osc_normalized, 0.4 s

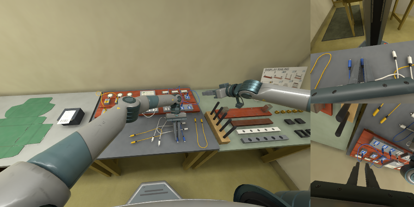R 651 -400 209, 70 26 -67, -33 94 2, 21. L 435 -180 17, -71 -1 -71, -1 100 0, 11. Base. Camera 135 -10 682, 68 -5 -73, -8 -100 0

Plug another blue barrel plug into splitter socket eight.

[0.000, 0.000, 0.000, 0.000, 0.000, 0.000, 0.68, 0.133, -0.004, 0.238, -0.104, -0.075, -0.029, 1.00, 0.000, 0.000, 0.000]
